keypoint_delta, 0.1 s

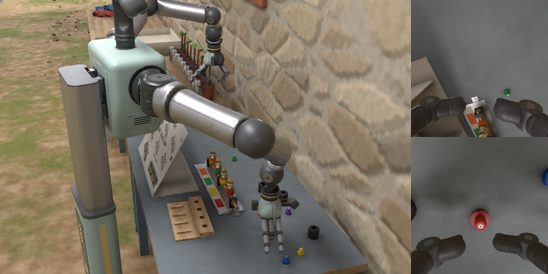R 204 961 1177, 0 100 -4, 9 -4 -100, 24, tips 0 -22 129, 23 102 129, 0 20 131, -23 103 129. L 38 696 1936, 1 100 0, 99 -1 -15, 24, tips 0 22 129, 23 -102 129, 0 -20 130, -23 -102 129. Base. Camera 1006, 0 45 89, 100 0 0

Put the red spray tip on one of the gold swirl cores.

R502506496501500497499501506t500500500i500500500m500500500r500500500 L500500500495501501504500500t500500499i500500500m500500500r500500500 B500500500
